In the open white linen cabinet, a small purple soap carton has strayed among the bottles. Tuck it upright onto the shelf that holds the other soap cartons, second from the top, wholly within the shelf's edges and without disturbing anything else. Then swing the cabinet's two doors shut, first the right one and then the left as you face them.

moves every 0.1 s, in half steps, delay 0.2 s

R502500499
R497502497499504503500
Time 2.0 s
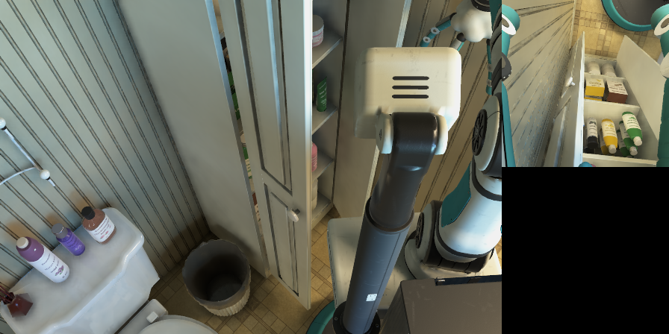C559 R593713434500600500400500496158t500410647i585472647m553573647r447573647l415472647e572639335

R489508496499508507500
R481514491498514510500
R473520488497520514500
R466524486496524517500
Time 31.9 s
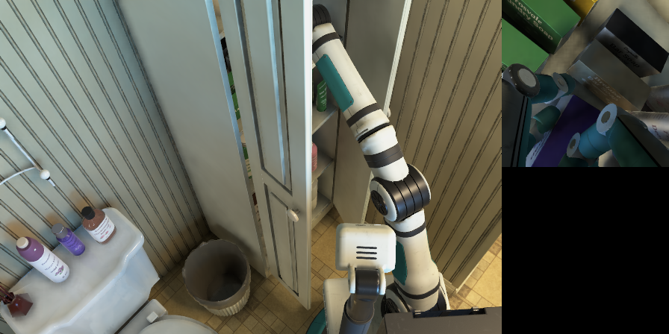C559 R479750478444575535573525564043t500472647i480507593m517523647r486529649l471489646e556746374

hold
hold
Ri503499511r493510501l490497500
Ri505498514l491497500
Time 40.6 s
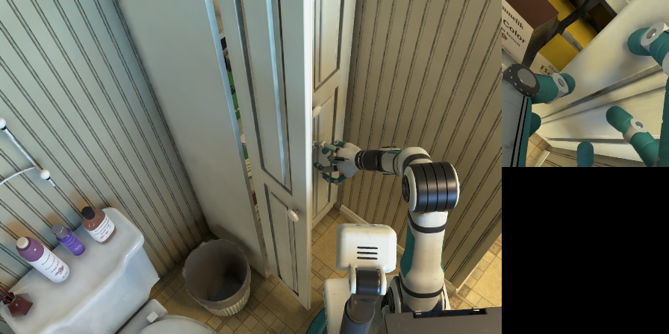C559 R525860466430558541563524574059t500472647i564476646m517523647r468545647l450484647e572745376

Ri508507500
R500502500i510507500
R499510494503498497500i512507499
R500520485507492495500i513506499
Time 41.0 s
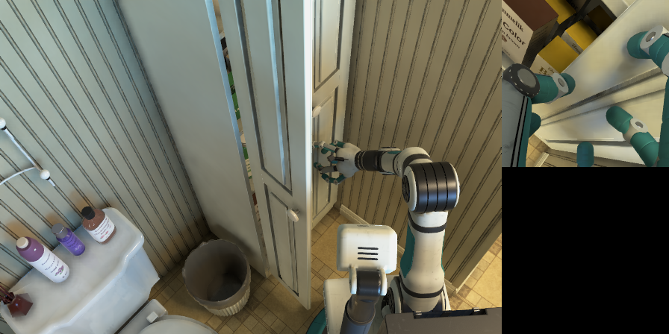C559 R525861465429558541563524574059t500472647i564479647m517523647r468545647l450484647e572745376

R503534471509484492500i511502499
R503546457513476490500i502495500
R503552446518472490500i493494501
R505558441518472492500i491495501
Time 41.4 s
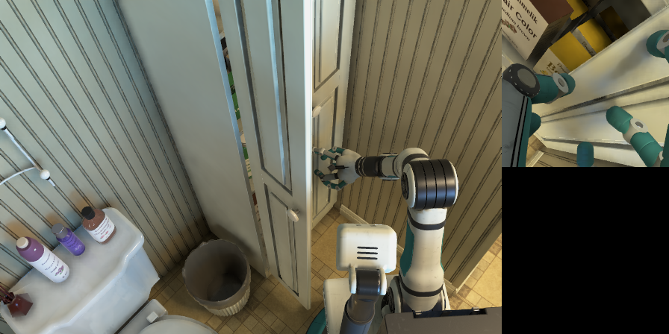C559 R525868460428558537554515583059t500472647i577483646m517523647r468545647l450484647e572747379

R506562439518472492500i492498500
R507566434518472492500
R506570428517470493500
R507572425515470496500i499500500
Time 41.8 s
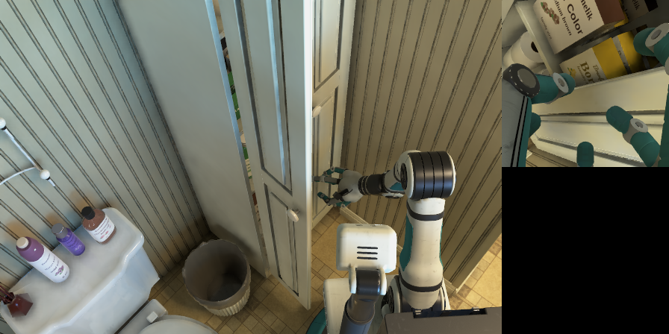C559 R526881446424558530536499593059t500472647i567479646m517523647r468545647l450484647e573751388

R507574425514472496500
R506574423514472496500
R504572424514472496500
R504572424514472496500
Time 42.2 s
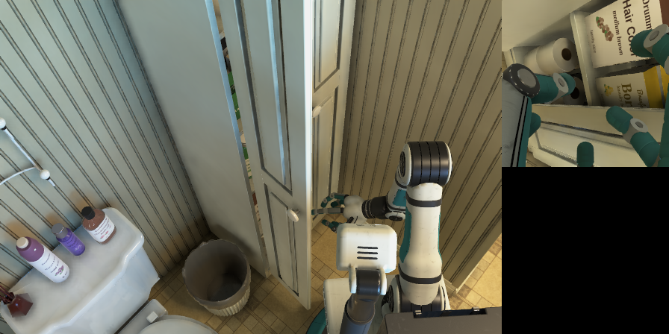C559 R527898430421558519515487598059t500472647i566479646m517523647r468545647l450484647e576761401

R502572423514472496500
R502572423515474496500
R497570423517474495500
R491570423517476495500
